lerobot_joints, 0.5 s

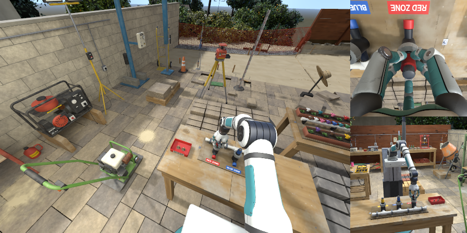R joints -12 63 71 0 45 -24, 697 135 114, 0 0 -100, 81 58 0, 23, tips 0 -20 145, 19 -6 146, 11 15 145, -11 16 145, -19 -6 146. Torso joints 893. Base. Camera 20 220 981, 67 28 -69, 39 -92 0
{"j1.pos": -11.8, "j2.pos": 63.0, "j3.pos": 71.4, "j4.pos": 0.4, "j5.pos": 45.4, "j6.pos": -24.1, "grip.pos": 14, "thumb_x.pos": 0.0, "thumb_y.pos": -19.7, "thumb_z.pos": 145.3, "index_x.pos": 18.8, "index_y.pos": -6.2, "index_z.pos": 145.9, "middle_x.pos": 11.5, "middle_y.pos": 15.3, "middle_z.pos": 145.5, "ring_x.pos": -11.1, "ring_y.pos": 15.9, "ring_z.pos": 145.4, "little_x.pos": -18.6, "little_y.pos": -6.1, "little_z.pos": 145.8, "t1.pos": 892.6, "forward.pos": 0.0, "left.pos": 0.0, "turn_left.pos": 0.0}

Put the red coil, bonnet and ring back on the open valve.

{"j1.pos": -11.7, "j2.pos": 63.1, "j3.pos": 71.3, "j4.pos": 0.4, "j5.pos": 45.4, "j6.pos": -24.1, "grip.pos": 18, "thumb_x.pos": 0.0, "thumb_y.pos": -22.9, "thumb_z.pos": 144.8, "index_x.pos": 22.0, "index_y.pos": -7.1, "index_z.pos": 145.6, "middle_x.pos": 13.4, "middle_y.pos": 17.9, "middle_z.pos": 145.2, "ring_x.pos": -12.8, "ring_y.pos": 18.6, "ring_z.pos": 145.2, "little_x.pos": -21.4, "little_y.pos": -7.3, "little_z.pos": 145.9, "t1.pos": 892.6, "forward.pos": -0.1, "left.pos": 0.0, "turn_left.pos": 0.0}
